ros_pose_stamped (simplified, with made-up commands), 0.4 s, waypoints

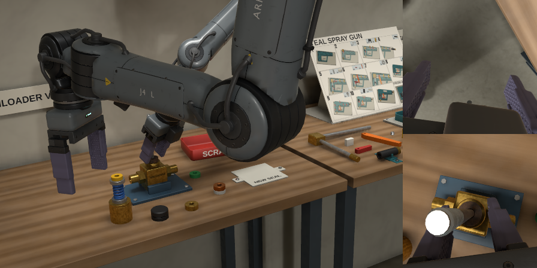R 504 -306 951, 47 -17 -87, -34 -94 0, 43. L 440 90 1072, 0 0 -100, 0 -100 0, 94. Base. Camera -50 794 1421, 34 -88 -33, -94 -34 -5
right_pose: {position: {x: 0.5036, y: -0.3064, z: 0.9512}, orientation: {x: 0.951, y: -0.168, z: 0.256, w: 0.046}}
right_gripper: {position: 0.0430}
left_pose: {position: {x: 0.4399, y: 0.0900, z: 1.0717}, orientation: {x: -1.000, y: 0.000, z: 0.000, w: 0.000}}
left_gripper: {position: 0.0940}
base: {forward: 0.0000, left: 0.0000, turn_left: 0.000}

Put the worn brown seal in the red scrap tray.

right_pose: {position: {x: 0.5102, y: -0.3092, z: 0.9493}, orientation: {x: 0.951, y: -0.168, z: 0.256, w: 0.045}}
right_gripper: {position: 0.0030}
left_pose: {position: {x: 0.4404, y: 0.0894, z: 1.0719}, orientation: {x: -1.000, y: 0.000, z: 0.000, w: 0.000}}
base: {forward: 0.0002, left: -0.0001, turn_left: 0.000}
